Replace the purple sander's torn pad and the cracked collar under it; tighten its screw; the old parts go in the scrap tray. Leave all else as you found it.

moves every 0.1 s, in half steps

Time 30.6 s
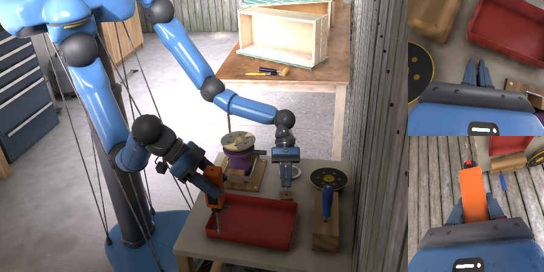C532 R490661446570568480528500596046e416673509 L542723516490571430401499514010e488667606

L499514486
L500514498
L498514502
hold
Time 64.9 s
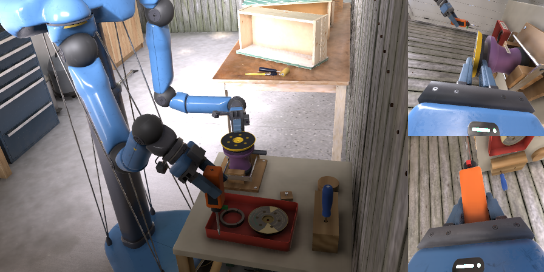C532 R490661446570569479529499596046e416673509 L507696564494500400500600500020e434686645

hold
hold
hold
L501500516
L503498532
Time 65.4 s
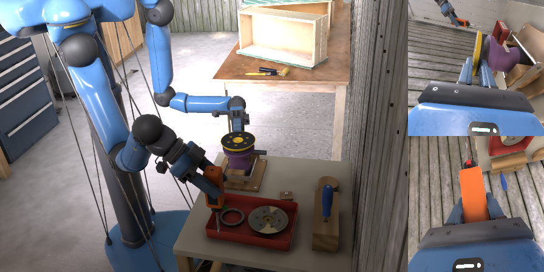C532 R490661446570569479529499596046e416673509 L507696566494500400500600500020e434686645

L507496538502502504500
L519494533507506509503
L541486515516512523500
L566480496523518536500
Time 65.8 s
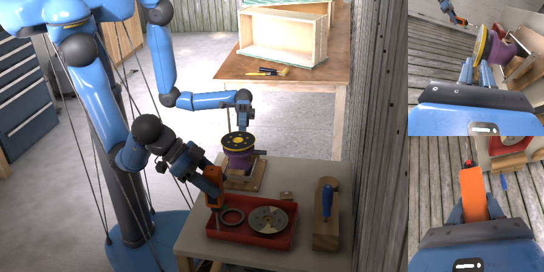C532 R490661446570568479529499596046e416673509 L514694571487507401488599509020e440687643

L583474487532520543500
L589474480538518547500
L585484467544510550500
L580500451551500552500
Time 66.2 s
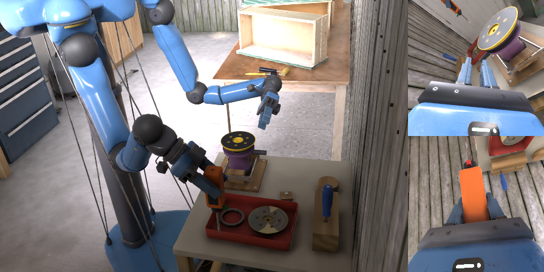C532 R490661446570569479529500596046e416673509 L533690565470528409456581540023e469683637

L565522436553486552500
L548540424552472548500
L531554417548462544500
L521562416544458540500
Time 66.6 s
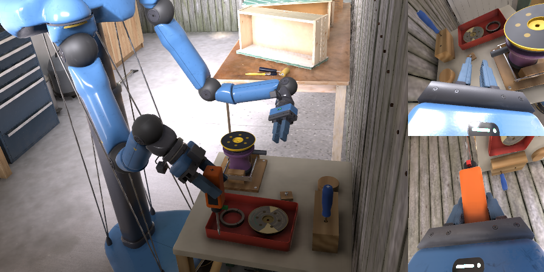C532 R490661446570569479529499596046e416673509 L543699548473551418423540550023e484676627

L511566421537456535500
L506564425533454529500
L503558436528458526500
L499548444522464520500
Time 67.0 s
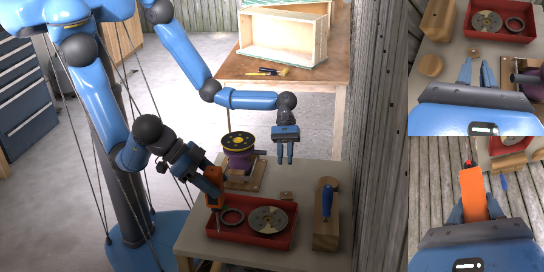C532 R490661446570569479529499596046e416673509 L544711533484564425406513532023e485673618

L498540456515470515500
L497532468511476511500
L498520480507484507500
L499512488504490504500
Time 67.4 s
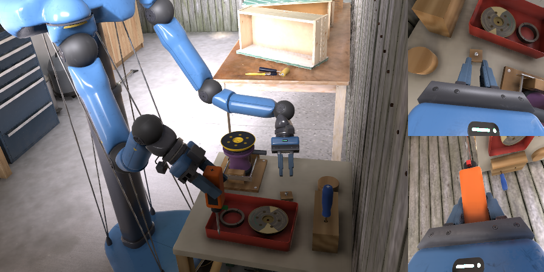C532 R490661446570569479529499596046e416673509 L544719525491570429401501514023e484672613

L498506496502496502500
hold
L500498500500500500500
L500498500
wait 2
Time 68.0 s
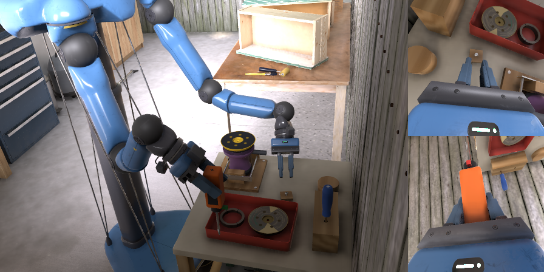C532 R490661446570569479529499596046e416673509 L544719525491571430401500513023e484672613

L497506486
L495512470
L494518458
L494522454
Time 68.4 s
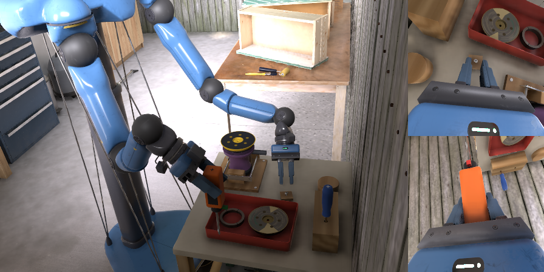C532 R490661446570569479529499596046e416673509 L543723517491571430401500514023e486669609

L495520460
L496516472
L497514488
L500512498
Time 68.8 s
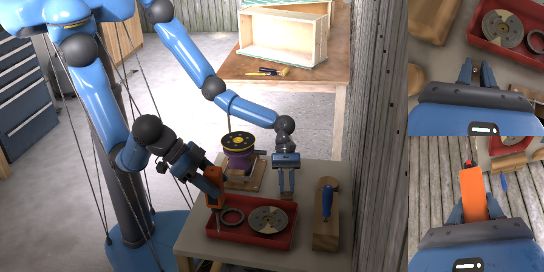C532 R490661446570569479529499596046e416673509 L542726512491571430401500513023e488666604

L498508502
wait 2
L500498500500500500477
L500500502
L500500502
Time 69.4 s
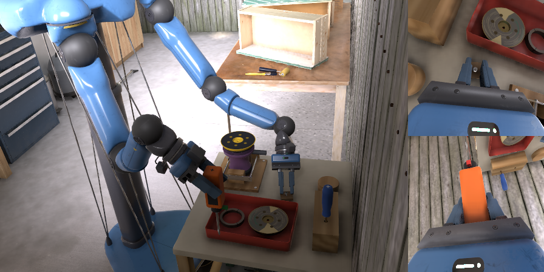C532 R490661446570569479529499596046e416673509 L542727512491571430401500513023e489665604

hold
hold
hold
hold
hold
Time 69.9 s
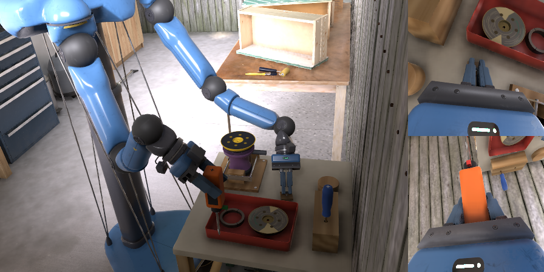C532 R490661446570569479529499596046e416673509 L542727512491571430401500513010e489665604

L500488500
L500476500
L498460502
L498446502
